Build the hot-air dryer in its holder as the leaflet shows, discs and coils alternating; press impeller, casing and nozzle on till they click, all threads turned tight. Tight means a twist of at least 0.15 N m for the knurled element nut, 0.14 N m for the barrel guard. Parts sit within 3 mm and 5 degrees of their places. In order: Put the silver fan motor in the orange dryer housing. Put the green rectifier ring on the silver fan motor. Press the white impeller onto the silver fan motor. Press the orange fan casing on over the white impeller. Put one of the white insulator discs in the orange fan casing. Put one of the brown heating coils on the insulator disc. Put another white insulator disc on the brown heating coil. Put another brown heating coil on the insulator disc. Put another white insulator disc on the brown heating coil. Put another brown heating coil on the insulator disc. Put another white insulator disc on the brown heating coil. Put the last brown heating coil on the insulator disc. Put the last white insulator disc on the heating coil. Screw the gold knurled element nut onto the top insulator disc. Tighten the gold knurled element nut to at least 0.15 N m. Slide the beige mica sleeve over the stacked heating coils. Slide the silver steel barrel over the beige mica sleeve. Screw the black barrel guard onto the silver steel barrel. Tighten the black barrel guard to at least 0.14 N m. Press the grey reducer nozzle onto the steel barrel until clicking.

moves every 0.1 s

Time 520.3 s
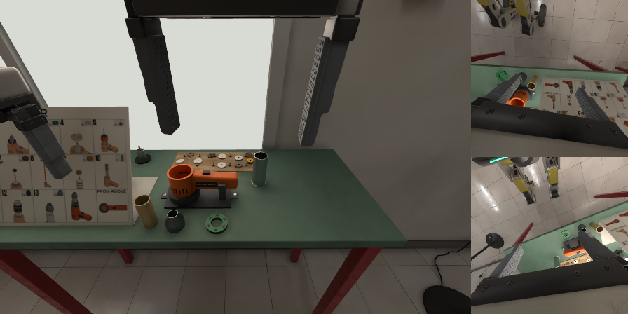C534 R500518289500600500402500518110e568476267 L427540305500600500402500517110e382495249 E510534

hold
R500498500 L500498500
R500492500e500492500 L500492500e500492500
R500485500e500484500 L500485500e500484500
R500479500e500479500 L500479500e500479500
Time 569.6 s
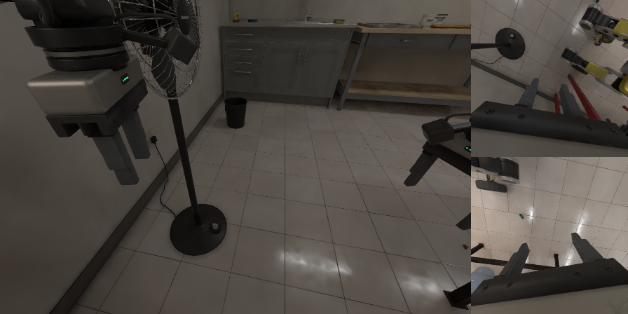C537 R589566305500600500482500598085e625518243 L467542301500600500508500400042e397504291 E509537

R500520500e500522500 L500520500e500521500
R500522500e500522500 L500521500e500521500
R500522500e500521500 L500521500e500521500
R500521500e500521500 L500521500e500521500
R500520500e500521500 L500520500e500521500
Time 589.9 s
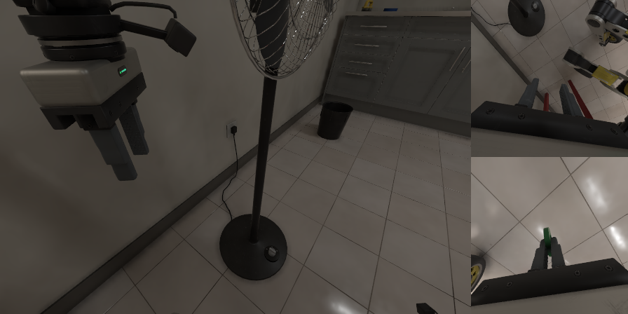C537 R617673265500600500591500541008e624560224 L467540301500600500508500400042e398504291 E509537

R508466532500504500500
R506464531500504500500
R504463530500504500500
R503462528500504500500
R501461527499504501500
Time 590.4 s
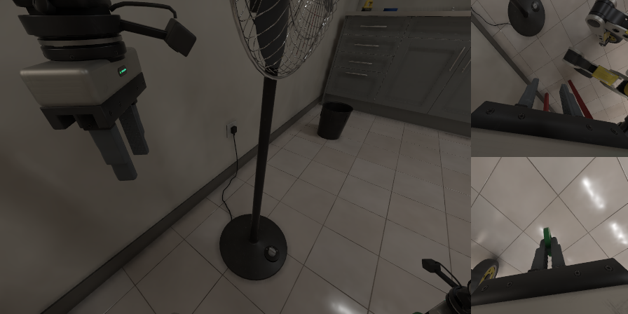C537 R620653281500600500594500534008e626553225 L467540301500600500508500400042e398504291 E509537

R500459526500504500500
R498459525500503500500
R496458522500503500500
R496457520500504500500
R495456517500504500500
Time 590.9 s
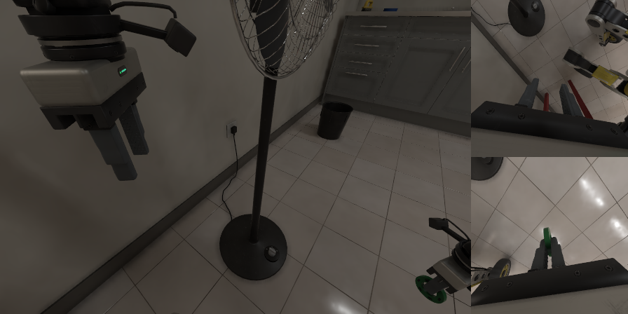C537 R619629294500600500596500527008e628548227 L467540301500600500508500400042e398504291 E509537

R492455515500504500500
R491455511500504500500
R490455508499504500500
R489454504499504500500
R487454501500503500500
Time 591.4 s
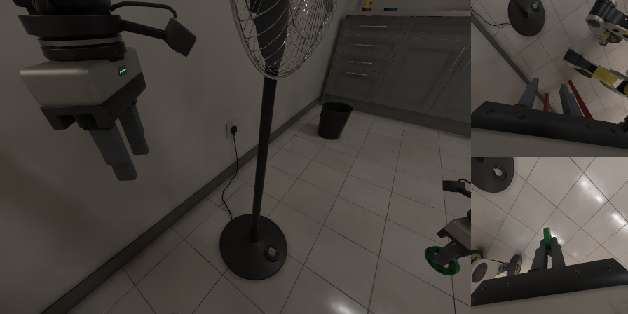C537 R613604298500600500598500520008e628543228 L467540301500600500508500400042e398504291 E509537

R486454497500503500500e502487498
R485455495500504501500
R485456493500504501500
R485457490499504500500
R484456489499504500500
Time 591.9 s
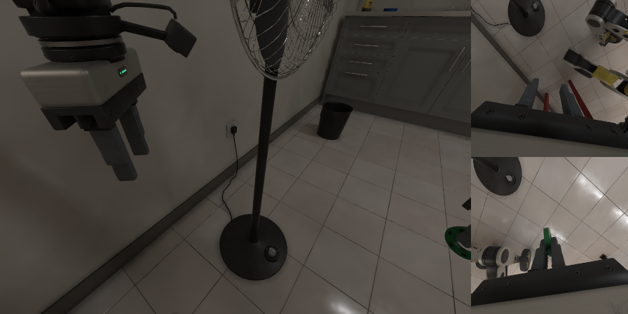C537 R605579294500600500599500512008e629538227 L467540301500600500508500400042e398504291 E509537

R484457489500504500500
R486464490500504500500
R489473492499503501500
R494486496499502501500
hold
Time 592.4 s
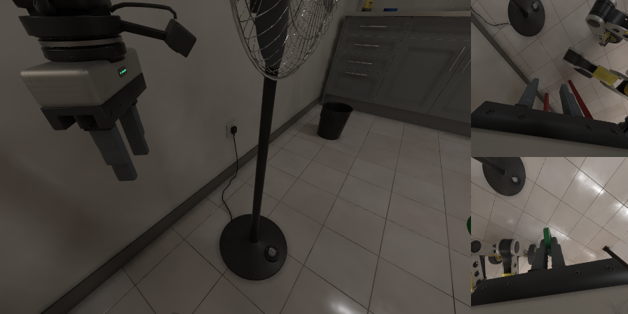C537 R599565290500600500600500507008e629535229 L467540301500600500508500400042e398504291 E509537

hold
R500500500
R500498500 L500498500
R500493501e500492500 L500493500e500494500
R500489501e500486499 L500488500e500488500
R500485500e500483499 L500485500e500483500
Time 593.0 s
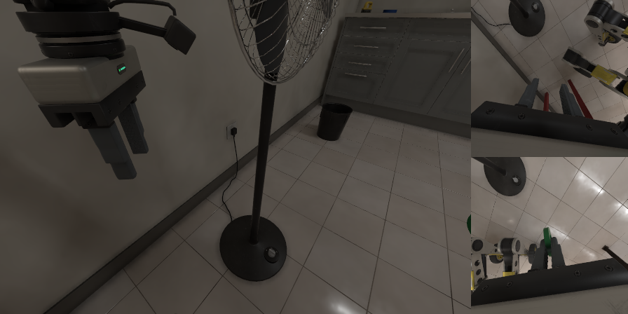C537 R599565290500600500600500507008e629536230 L467539301500600500508500400042e398505291 E509537

R500481499e500481499 L500482500e500481500
R500477500e500479501 L500477500e500479500
R500474500e500479502 L500473500e501477500
R500475500e500479502 L500475500e501477500
R500478500e500479500 L500479500e500479500
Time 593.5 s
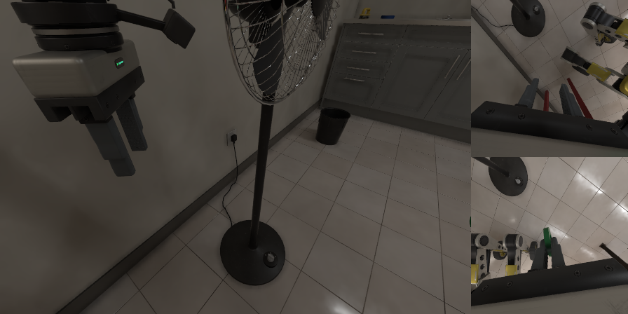C537 R599563290500600500600500507008e629536230 L467538301500600500508500400042e398504291 E509537

R500480500e500479500 L500480500e500480500
R500480500e500480500 L500480500e500480500
R500480500e500480499 L500481500e500480500
R500480500e500479500 L500480500e500480500
R500480500e500480499 L500480500e500480500
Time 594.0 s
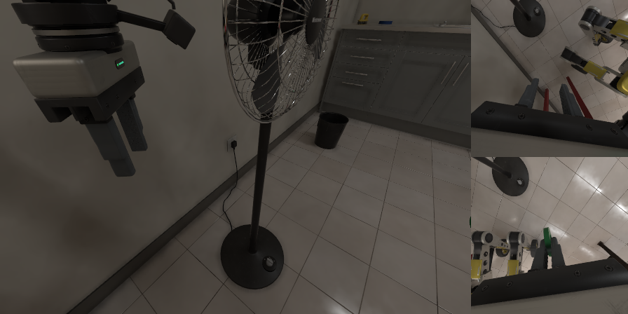C537 R599563290500600500600500507008e629536230 L467538301500600500508500400042e398504291 E509537

R501481500e500480499 L500481500e500480500
R500480500e500480500 L500480500e500480500
R500480500e500480500 L500480500e500480500
R500479500e500480500 L500479500e500480500
R500480500e500480500 L500480500e500480500
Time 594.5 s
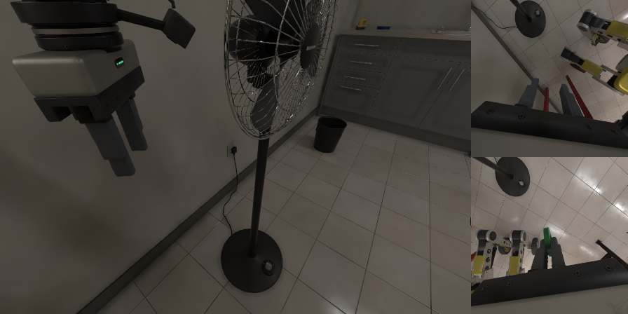C537 R599563290500600500600500507008e629536230 L467538301500600500508500400042e398504291 E509537

R500482500e500481500 L500482500e500480500
R500481500e500480500 L500481500e500480500
R500480500e500480500 L500480500e500480500
R500480500e500480500 L500480500e500480500
R500479500e500480500 L500479500e500480500
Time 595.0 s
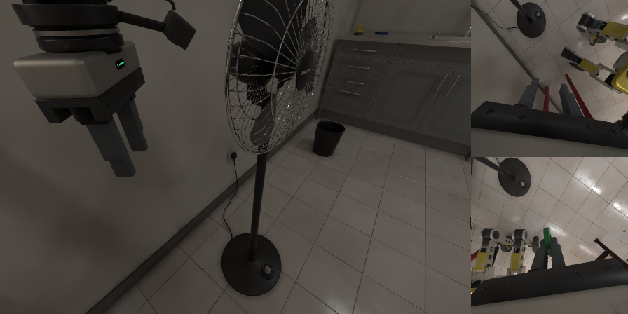C537 R599563290500600500600500507008e629536230 L467538301500600500508500400042e398504291 E509537

R500480500e500480500 L500480500e500480500
R500480500e500480500 L500480500e500480500
R500480500e500480500 L500480500e500480500
R500480500e500480500 L500481500e500480500
R500482500e500480499 L500482500e500481500
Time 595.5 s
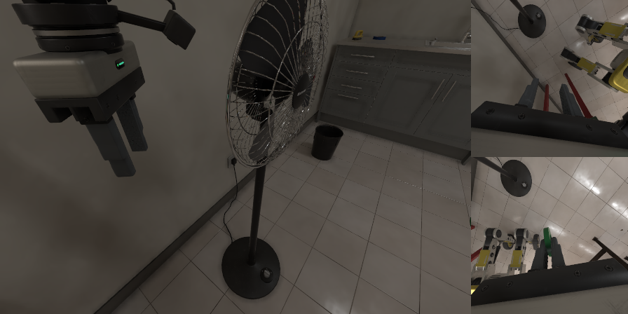C537 R599563290500600500600500507008e629536230 L467538301500600500508500400042e398504291 E509537

R500485500e500481498 L500484500e499482500
R500488500e500483498 L500488500e499485500
R500493500e500490499 L500494500e499491500
L500498500
hold
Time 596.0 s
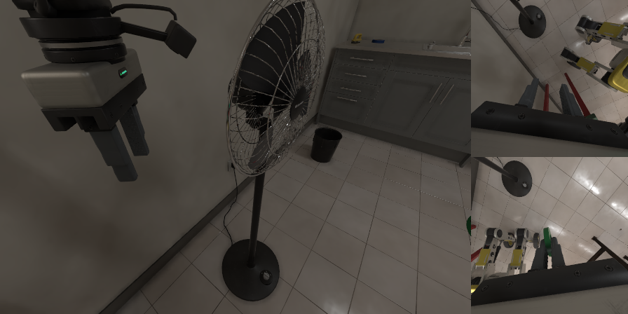C537 R599565290500600500600500507008e629535229 L467540301500600500508500400042e398504291 E509537

hold
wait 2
B499500500
B497500499
B494500497
B490500495
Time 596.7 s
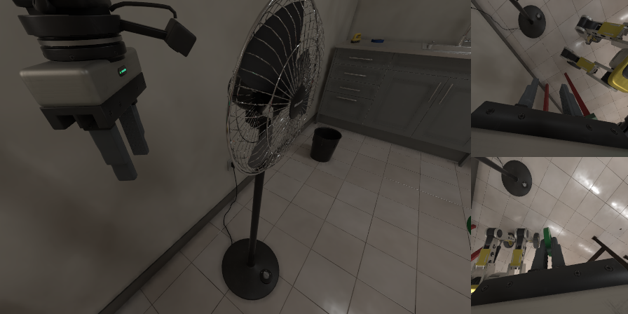C537 R599565290500600500600500507008e629535229 L467540301500600500508500400042e398504291 E509537

B485500494
B481500493
B477500491
B474500490
B470501488
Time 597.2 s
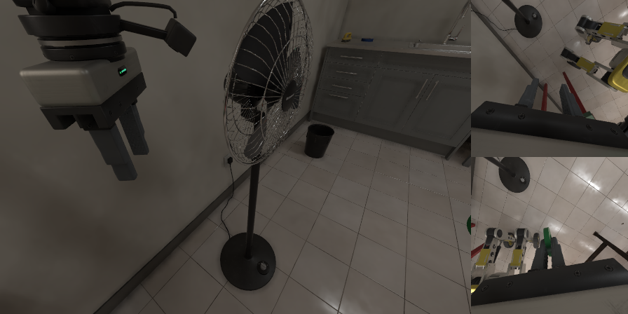C537 R599565290500600500600500507008e629535229 L467540301500600500508500400042e398504291 E509537

B467501486
B463501485
B460500484
B456500483
B453501481
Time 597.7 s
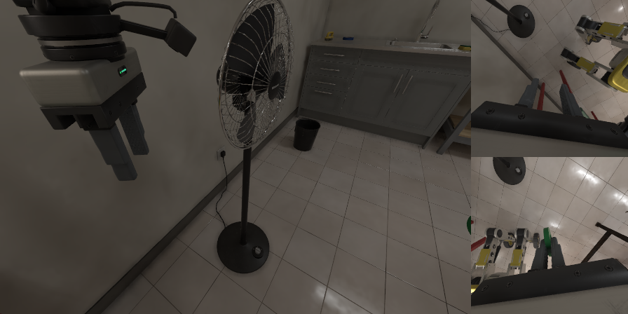C537 R599565290500600500600500507008e629535229 L467540301500600500508500400042e398504291 E509537

B450501480
L500500500 B447501479
B444501478
B442501476
B439502475
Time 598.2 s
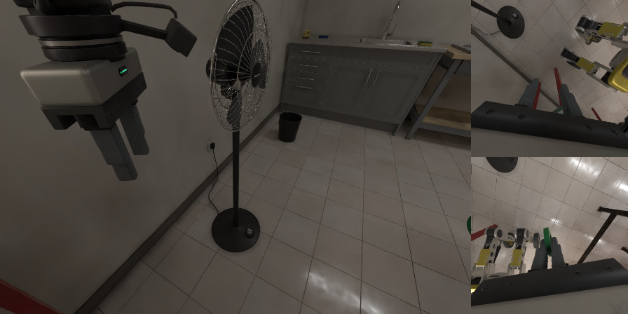C537 R599565290500600500600500507008e629535229 L467540301500600500508500400042e398504291 E509537

B437502474
B435502474
B433501473
B431501472
B430502472
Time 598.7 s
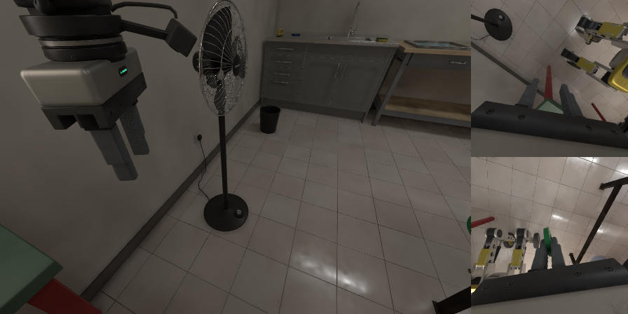C537 R599565290500600500600500507008e629535229 L467540301500600500508500400042e398504291 E509537

B428502472
B427502471
B426502470
B426502470
B425502470
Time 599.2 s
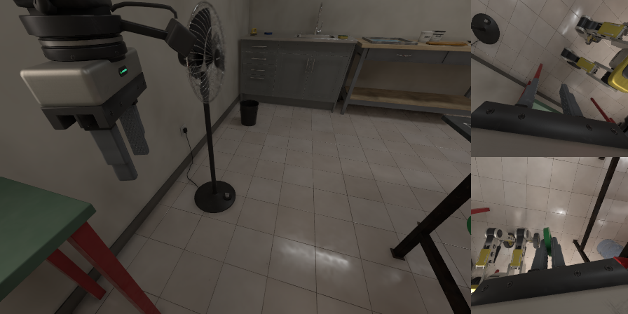C537 R599565290500600500600500507008e629535229 L467540301500600500508500400042e398504291 E509537

B425502470
B425502469
B425502469
B425502470
B426502471
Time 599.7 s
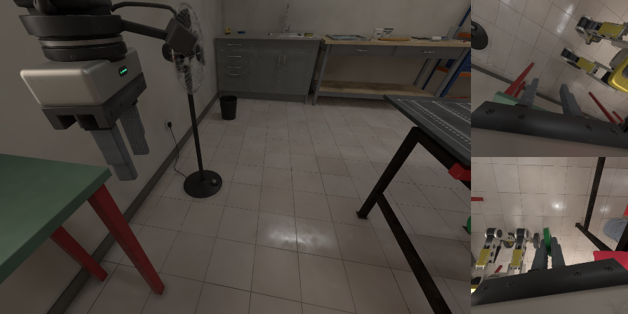C537 R599565290500600500600500507008e629535229 L467540301500600500508500400042e398504291 E509537

B427502471
R500500500 B428502471
B429502471
B430502472
B432502472
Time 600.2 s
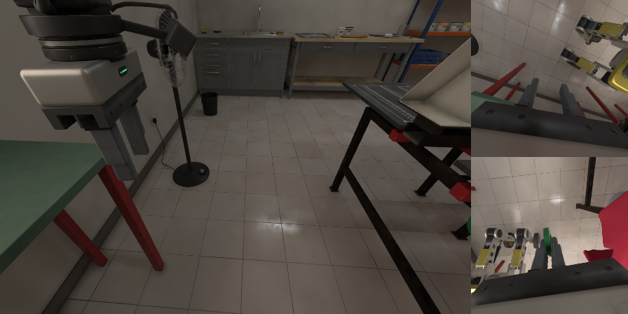C537 R599565290500600500600500507008e629535229 L467540301500600500508500400042e398504291 E509537

B434502473
B436501474
B438501475
B440501476
B442501477
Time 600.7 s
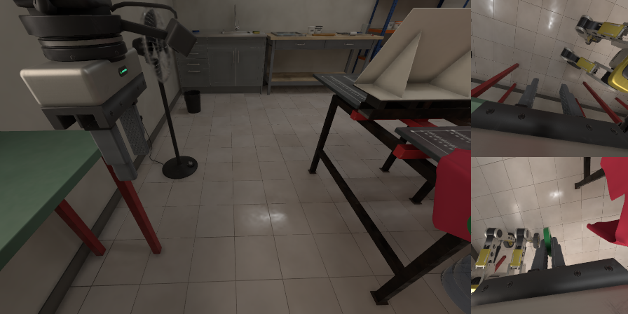C537 R599565290500600500600500507008e629535229 L467540301500600500508500400042e398504291 E509537

B445501478
B448501479
B451501481
B455501482
B458501483
